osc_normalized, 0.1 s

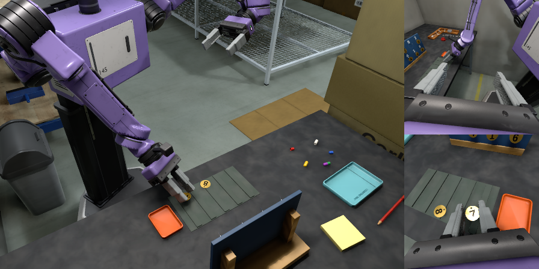R 567 -209 889, 74 6 -67, 11 -99 3, 30. L 440 142 1139, -14 -92 -37, -97 21 -14, 94. Camera 904 -635 1554, -42 63 -65, 83 56 1

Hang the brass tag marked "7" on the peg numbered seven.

[0.136, 0.052, 0.036, -0.010, -0.110, -0.073, 0.39, 0.000, 0.000, 0.000, 0.000, 0.000, 0.000, -1.00]
